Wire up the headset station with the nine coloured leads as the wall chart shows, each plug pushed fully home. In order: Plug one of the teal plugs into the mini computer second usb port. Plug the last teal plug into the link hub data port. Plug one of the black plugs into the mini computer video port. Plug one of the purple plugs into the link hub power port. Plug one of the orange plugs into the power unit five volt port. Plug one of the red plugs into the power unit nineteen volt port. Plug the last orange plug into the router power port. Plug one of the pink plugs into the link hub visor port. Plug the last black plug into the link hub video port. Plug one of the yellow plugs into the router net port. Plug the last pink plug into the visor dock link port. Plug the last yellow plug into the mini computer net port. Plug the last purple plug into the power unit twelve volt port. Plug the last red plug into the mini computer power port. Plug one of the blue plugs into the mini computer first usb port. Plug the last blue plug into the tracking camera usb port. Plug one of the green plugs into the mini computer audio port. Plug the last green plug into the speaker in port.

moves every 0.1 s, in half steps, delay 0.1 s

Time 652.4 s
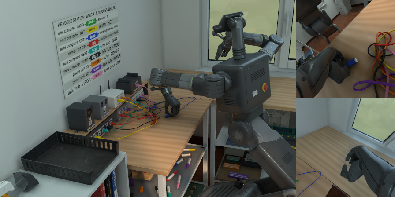C523 R600663795460591508520500598006t518532607i518563607m507544574r490540566l479539559e688640785 L520730729488599489432500574000t518462605i519448606m507457572r490460564l479461558e505652687

Li506524479m500500497r500500497l501499497
Lm500500497r500500497
Li506525479m500500497r500500497l500500498
Lt504475482i506523482m500500497r500500497l500500498
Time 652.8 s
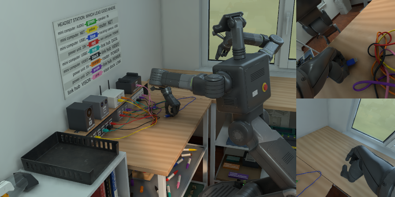C523 R600662795460591508520500598006t518532607i518563607m507544574r490540566l479539559e688640785 L520730729488599489432500574000t518461605i519448607m507457569r490460561l479460555e505652687

Lt504479485i505521485m500500497l500500498
L500494498t503482488i504518488m500500497r500499497l500499498
L500490498t502485491i503515491m500500497l500499498e502488502
L500480498t502488493i503512493m500500497r500499498
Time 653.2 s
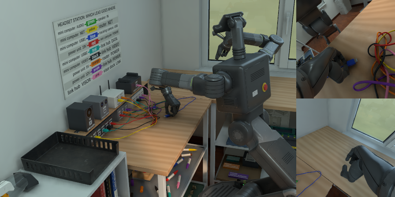C523 R600663795460591508520500598006t518532607i518563607m507544574r490540566l479539559e688640785 L520729729488599489432500573000t517462607i519448608m507457565r490459557l479459552e505651687

L500472498t501490494i502510494m500499499r499498499l500499499
L501458490
L503444480t501488493i502511493m500499501r500499501l500500501
L502426468
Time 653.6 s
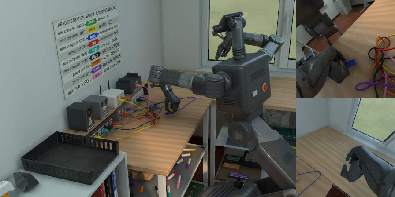C523 R600663795460591508520500598006t518532607i518563607m507544574r490540566l479539559e688640785 L521722728488599489432500574000t517463607i519449608m507456564r490458557l478458551e503646685

L503410458t502487492i502512492r500500501
L498400450t502486492
L494398443i502513491
L486402441t502485492
